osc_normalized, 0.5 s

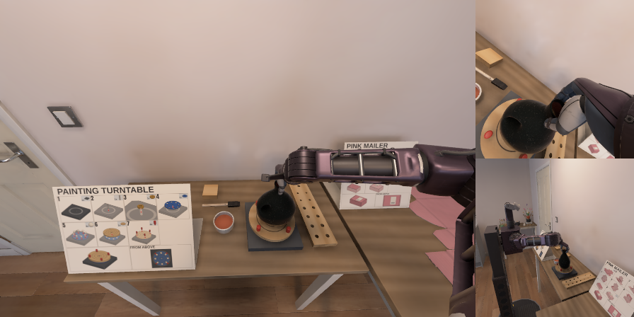R 497 -150 235, 1 1 -100, 100 -8 1, 27, tips 9 19 104, 14 59 106, 3 59 105, -11 50 102, -23 53 92. Base. Camera 137 -6 644, 78 -2 -62, -3 -100 0

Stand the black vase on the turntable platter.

[0.004, 0.000, 0.028, 0.000, 0.000, 0.000, 0.70, 0.000, 0.000, 0.000, 0.000, 0.000, 0.000, -0.001, 0.007, 0.005, -0.003, -0.009, -0.001, 0.000, 0.000, 0.000, 0.000, 0.000, 0.000]
